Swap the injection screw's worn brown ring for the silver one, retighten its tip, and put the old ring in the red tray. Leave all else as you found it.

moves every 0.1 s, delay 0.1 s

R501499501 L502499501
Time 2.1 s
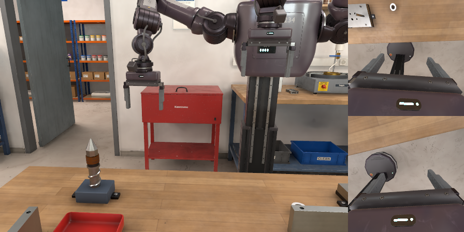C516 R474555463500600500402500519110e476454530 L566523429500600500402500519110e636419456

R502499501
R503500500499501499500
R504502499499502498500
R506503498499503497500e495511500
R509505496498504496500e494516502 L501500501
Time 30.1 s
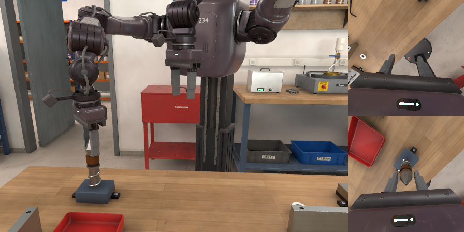C516 R444570404500600500439500579032e432482474 L507536422500600500441500580057e577446409

hold
hold
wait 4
R501499501500476500500e503494497
R501499501500453500500
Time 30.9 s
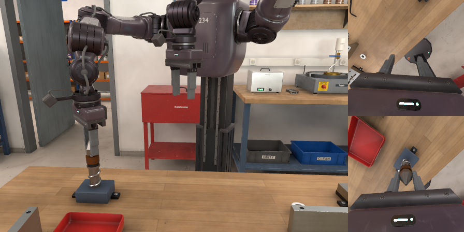C516 R444570404500600500428500570031e432481474 L507536422500600500441500580057e577446409

R501499501500446500500
R501498501500446500500e506486497
R501498502500446500500
R501498502500445500500
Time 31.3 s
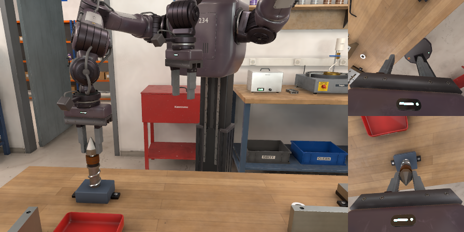C516 R444570404500600500400500494031e434475473 L507536422500600500441500581057e577447410

R501498502500445500500
R501498501500446500500e510489494
R500498502501446500500
R500498502501445500500e506497496
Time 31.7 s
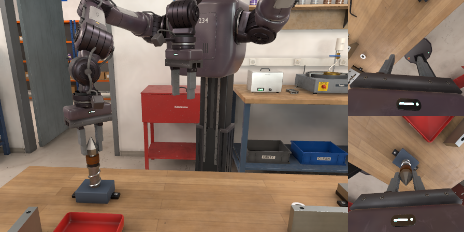C516 R444570404500600500430500429031e435471473 L507536423500600500441500580057e577446410

R500498502501445500500
R500498501501446500500e503501498
R500498501501446500500e502504498
R500498502501445500500e503503497
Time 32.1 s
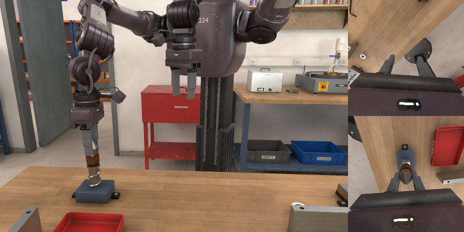C516 R444570404500600500506500400031e436469473 L507536422500600500441500580057e577446409

R500498502501446500500e504501497
R500498502501446500500e505501496
R500498501501445500500e504501497
R500497501501445500500e505501496
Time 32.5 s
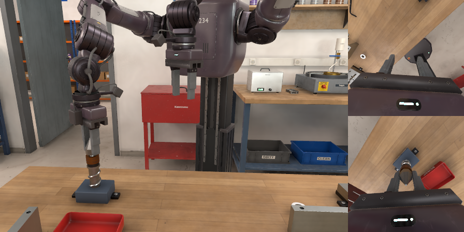C516 R444570404501600500585499447031e436469473 L507536422500600500441500580057e577446409

R500497501500446501500e505501496
R500497501500446501500e503500498
R500497501500445501500e502502498
R500497501500445501500e502503498
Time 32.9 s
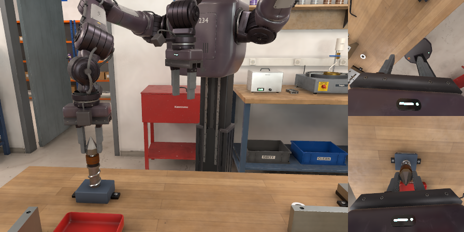C516 R444570404500600500599500516031e436469473 L507536422500600500441500580057e577446409

R500497501500446500500e504501497
R500497501500446500500e503500498
R500497501500445500500e502502498
R500497501500445500500
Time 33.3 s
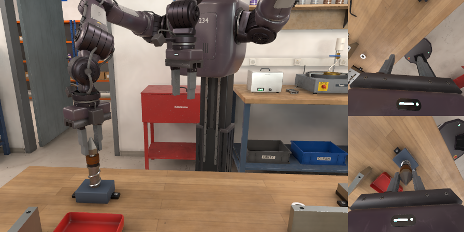C516 R444570404500600501554499584031e436469472 L507536422500600500441500580057e577446409

R501497501500445500500
R501497501500446500500
R500497501500451500500
R501497501500456500500e513487496
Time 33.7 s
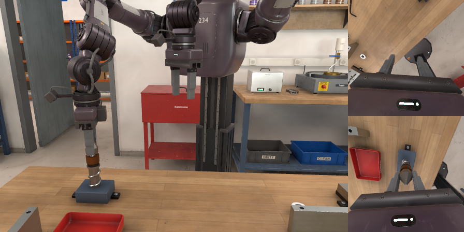C516 R444570404500600500467500594031e440464472 L507536422500600500441500580057e577446409

R501497501500466500511e518483495
R500497501500483500500
hold
hold
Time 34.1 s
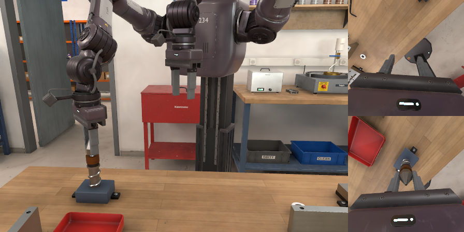C516 R444570404500600500439500579031e444459471 L507536422500600500441500580057e577446409

R500497502500500500500
hold
R501500503500511500500
R501501502500533500500
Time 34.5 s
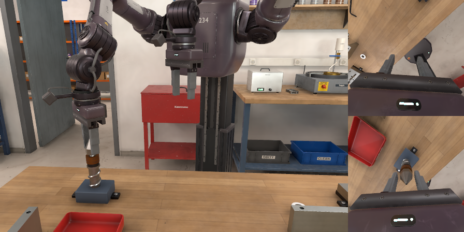C516 R445569404500600500444500583042e443459471 L507536422500600500441500580057e577446409

R500501501500549500500
R500501501500554500500e486524501
R500501502500554500500e484529502
R500500503500554500500
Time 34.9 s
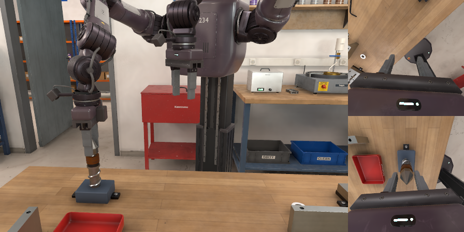C516 R445570404500600500519500598042e437468472 L507536422500600500441500580057e577446409

R500499502500554500500
R501499502500554500500
R501500502500555501500
R501500501500555501500e500512498
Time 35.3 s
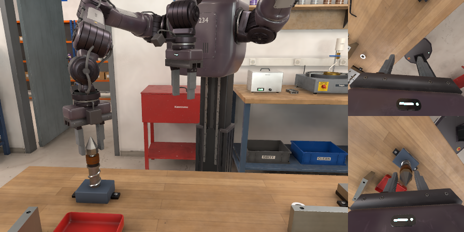C516 R444570404500600500586500551042e434474473 L507536423500600500441500580057e577446409

R501499501500554500500
R500499501499554500500e500509499
R500499502500554500500e502504498
R501499502500554500500e503503497
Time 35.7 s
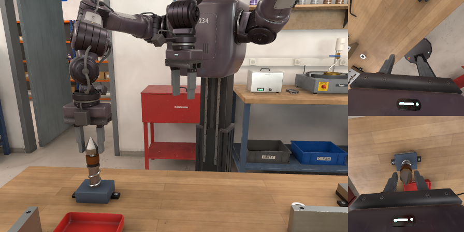C516 R444570404500600500598500481042e433477473 L507536422500600500441500580057e577447410

R501499502500555501500e503502497
R500500502500555501500e504499497
R500500501500554500500
R501499501499554500500e502503498
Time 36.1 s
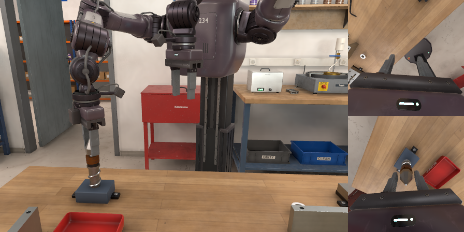C516 R444570404500600500542500409042e433478473 L507536423500600500441500580057e577447410

R500499502500555500500e501500499
R500498502500555500500e502501498
R501500502500554500500e504499497
R501500501500554500500
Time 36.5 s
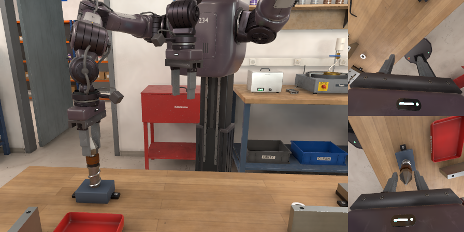C516 R444570404500600500461500408042e433477473 L507536422500600500441500580057e577446409

R501499501500555500500e503504497
R500499502500555500500e502500498
R500498502500554501500e504498497
R500500502500554500500e505501496
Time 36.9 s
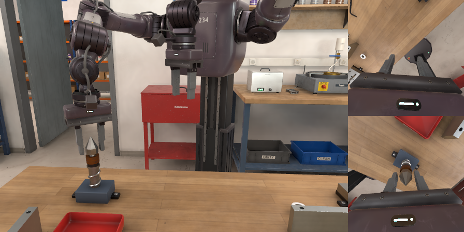C516 R444570404500600500409500458042e433477474 L507536422500600500441500580057e577446409

R501499501500555500500e502502498
R501499502500555500500e503504497
R501500502500554500500
R500500502500554500500
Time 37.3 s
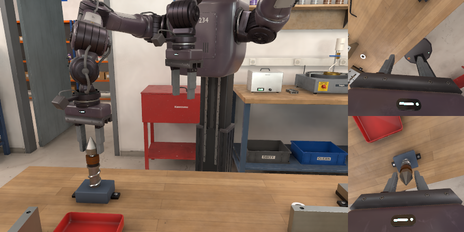C516 R445570404500600501408500539042e433477473 L507536422500600500441500580057e577446409

R500499502500544500500
R501499502500522500500
hold
hold
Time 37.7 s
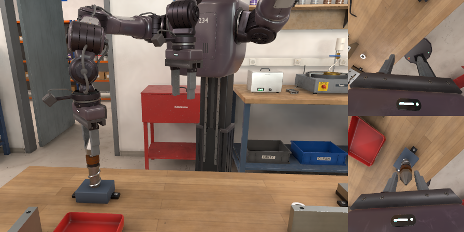C516 R444570404500600501439500579042e432482474 L507536422500600500441500580057e577446409

R501499501499500500460
R500499501499500500460
R500500502500500500460
hold
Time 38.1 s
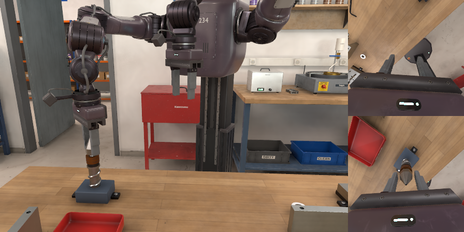C516 R444570404500600500439500579033e432482474 L507536422500600500441500580057e577446409

R501499501500500500467
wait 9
R502499501
hold
hold
R502499501500477500500e505493496
R501499501500453500500
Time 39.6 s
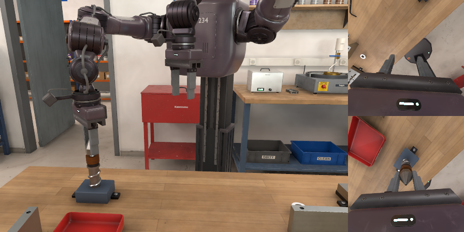C516 R444570404500600500435500576031e432480474 L506536423500600500441500580057e577446409

R501498501500446500500
R501498501500446500500
R501498501500445500500e508486496
R501498501500445500500
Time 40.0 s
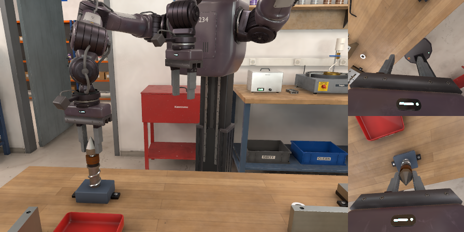C516 R444570404500600500401500515031e433477473 L507536423500600500441500580057e577446409

R501498501500446500500
R502498501500446500500
R501498501500445500500
R501498501500445500500e506496496
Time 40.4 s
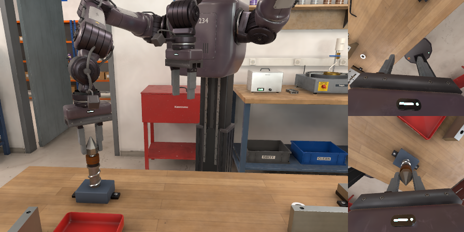C516 R444570404500600500430500429031e436470473 L507536422500600500441500580057e577447410

R501498501500446500500e504499497
R501498501500446500500e503502497
R501498501500446500500e503502497
R501497501500445500500e504502496
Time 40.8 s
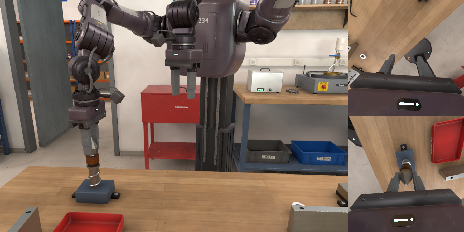C516 R444570404500600500506500400031e436469473 L507536422500600500441500580057e577446409

R501497501500445500500e503502497
R501497501500446500500e503502497
R501497501500446500500e503502497
R501497501500445500500e505500496
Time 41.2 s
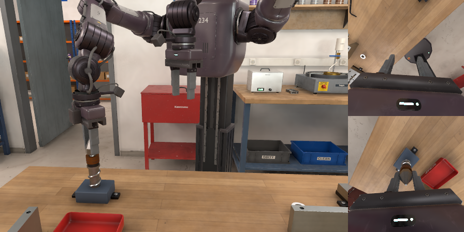C516 R444570404500600500571500430031e436469473 L507536422500600500441500580057e577446409

R501497501500445500500e505500496
R501497501500446500500e503502497
R501497501500446500500e504502496
R501497501500445500500e505500496
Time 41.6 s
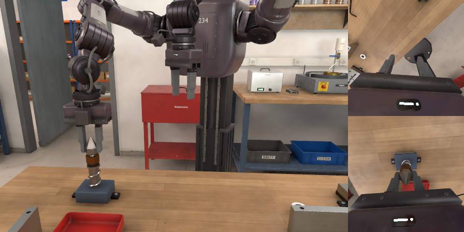C516 R444570404500600500599500516031e436468473 L507536422500600500441500580057e577446409

R501497501500445500500e503502497
R501497501500445500500e503502497
R501497501500446500500e503503497
R501496501500446500500
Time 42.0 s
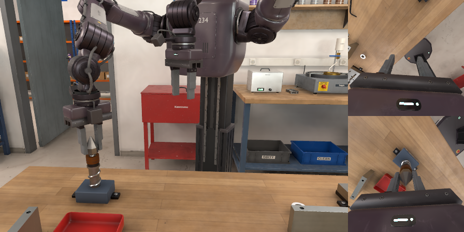C516 R444570404500600500562500578031e436468473 L506536422500600500441500580057e577446409

R501496501500445500500
R501496501500446500500
R501496501500451500500
R502496500500456501500
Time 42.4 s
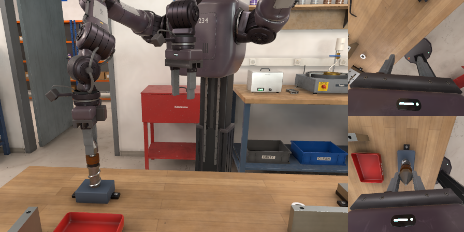C516 R444570404500600500484500599031e439464472 L507536422500600500441500580057e577446410

R502496500500466501500e518485494
R501498501500483500500e514490495
hold
hold
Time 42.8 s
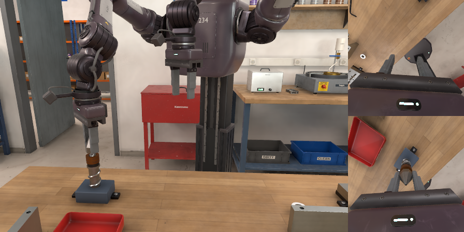C516 R445569404500600500439500579031e444458471 L507536423500600500441500580057e577446409

hold
R501491501
R500482502 L499500501500500500494
R495481504500503500500 L492502499499500501500
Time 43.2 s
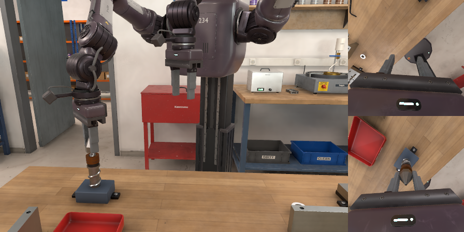C516 R445568403500600500439500579031e444457471 L506536422500600500441500580057e577446409

R487486506500507500500 L483506497498500503500
R477492509500512500500 L470511493497500504500
R469497511500515500500 L459515489496500505500e469506500
R465500512500516500500 L455517488496500506500e466507502
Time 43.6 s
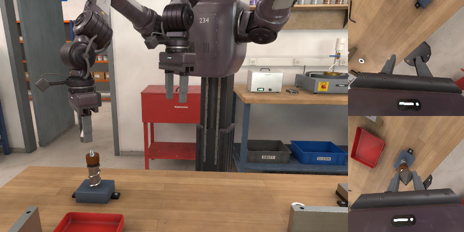C516 R440561405500600500447500585031e442454475 L499539420497600498441500580051e571448409

R466499512500517500500 L455517489495500507500
R469498512500517500500 L456516488495500507500
R470498512500516500500 L457516488495500506500
R469498511500516501500 L457516488495500507500
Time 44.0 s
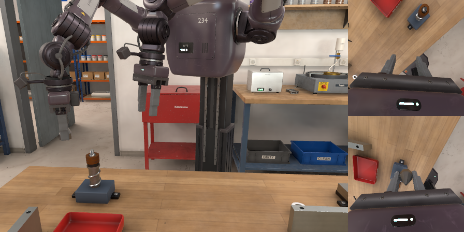C516 R424562410500600500471500596031e435456479 L479547414488599491441500580051e557452409

R468499511500516501500 L457516488495500507500
R469499511500516500500 L457516487496500506500e469516509
R469499511500516500500 L457517487496500506500e468516512
R469498511500516500500 L461522489496500506500
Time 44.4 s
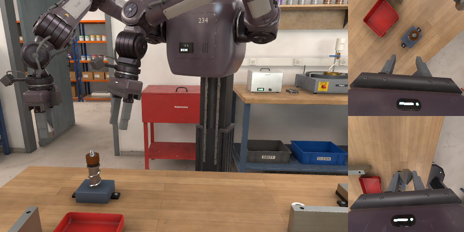C516 R410562414500600500495500600031e430458482 L459555408480597485440500580051e543459412

R471498511500516500500 L469527492496500506500
R478498508500513501500e494516500 L483531495
R486498505500508501500e495516499 L495532498
R494499504500504500500 L501526499e494522500
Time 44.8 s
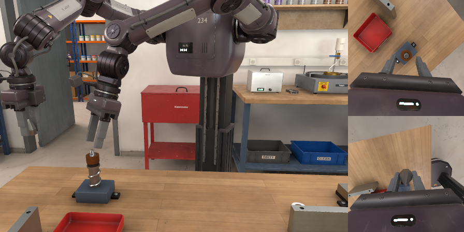C516 R396562418500600500518500598031e425463485 L445567404474594480440500580051e532469416

L502517500e499522497
L503509501
hold
hold
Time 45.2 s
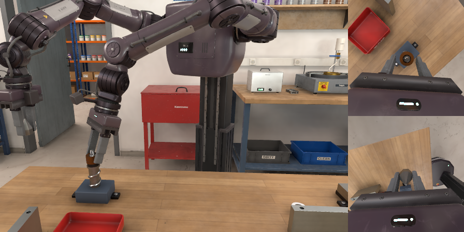C516 R394562418500600500522500598031e424464485 L445576404473594480440500580051e531476415

L501499501500500500460
L501499500500500500460
L502499500500500501460
hold
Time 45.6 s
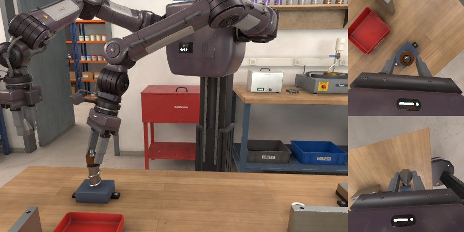C516 R394562418500600500522500598031e424464485 L445576404473594480440500580051e531476415

L502499501500500500460
L502499500500500500466
hold
hold
R502498501
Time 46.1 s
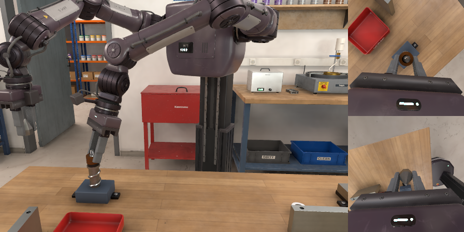C516 R394562418500600500522500598031e424464485 L445576404472594480441500580034e531476415

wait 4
R503498501 L504498500
hold
hold
L504488499
L504476499
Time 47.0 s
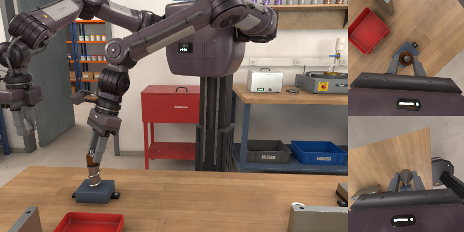C516 R394562418500600500522500598031e424464485 L445576404472594480441499581034e532476414

L505467499
L510466499e507481499
L519480497500501500500e514485494
R502499502 L530499493500502500500
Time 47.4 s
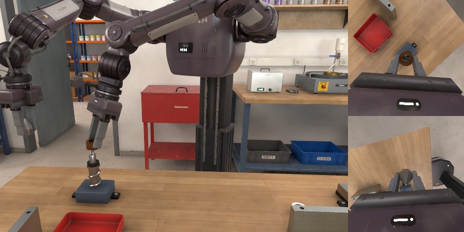C516 R394561418500600500521500598031e424464485 L448562403472594480441500580034e538467412

L540513490500502500500
L546519489500502500500
L548521490500502500500e536505484
L549522490500502500500
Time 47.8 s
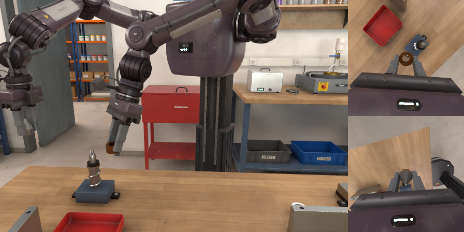C516 R394562418500600500522500598031e424464485 L463567399472594480443500582034e549468406

L547523490500502500500e539518486
L544527490500502500500e535520489
L535536492500502500500
L524543495e512531495
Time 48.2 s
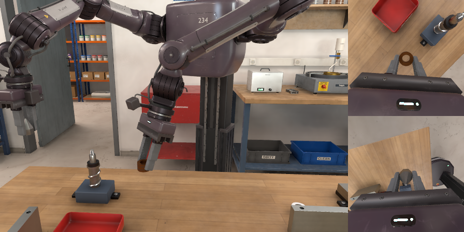C516 R394561418500600500522500598031e424464485 L485581394471594481446500584034e569476400

L513543498e505535497
L505539500
L501529501
L500518502500500500511
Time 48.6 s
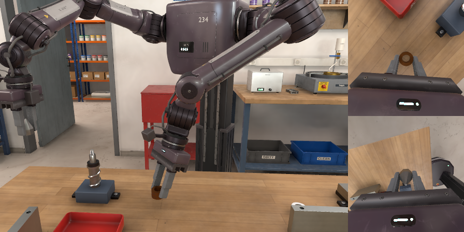C516 R394562418500600500522500598031e424464485 L490599393472594482446500584034e569489400

L501507501
L501501501
hold
L501499501
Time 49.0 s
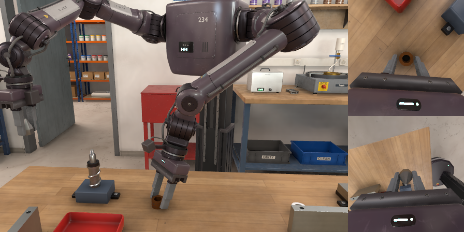C516 R394561418500600500522500598031e424464485 L489603393471594482446500584045e569490400

hold
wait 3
L500499501
hold
hold
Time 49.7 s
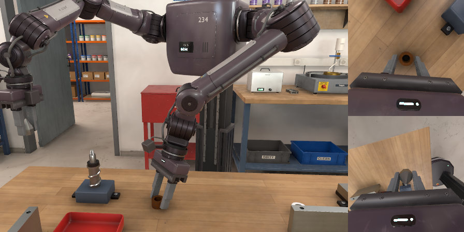C516 R394562418500600500522500598031e424464485 L489603393471594482446500584045e569490400

hold
L501489501
L501476501
L501462500e506479498
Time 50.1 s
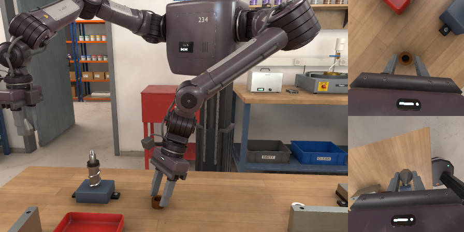C516 R394562418500600500522500598031e424464485 L489598393471594482446500584045e570488399

L503454501500500500513e508474499
L511452500e516474500
L521457499e526477501
L535470497500499500500e536484503
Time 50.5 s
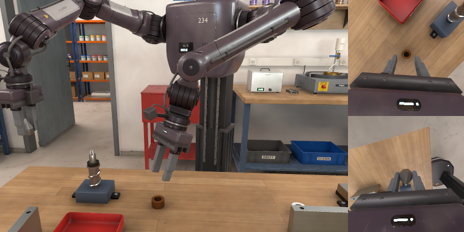C516 R394562418500600500522500598031e424464485 L492580393471594482446500584050e575478399

L547484496500498500500e546490506
L553494495500498500500
L553498495500498500500e551509512
L553500496500498500500e552513517
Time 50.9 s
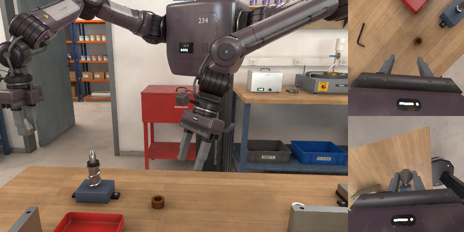C516 R394561418500600500522500598031e424464485 L512574391472594481444500583058e596473402

L553500496500498500500e553514523
L553500496500498500500e551517528
L553500496500497499500e548517533
L553500496e542515536
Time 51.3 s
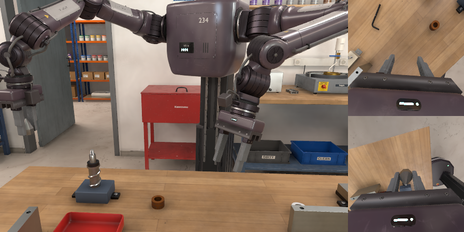C516 R395561418500600500522500598031e424464485 L539574389472594480441500581058e627482418

L553499496500498500500e538512540
L552499496500498500500
L552500496500497500500
L552503496500497500500
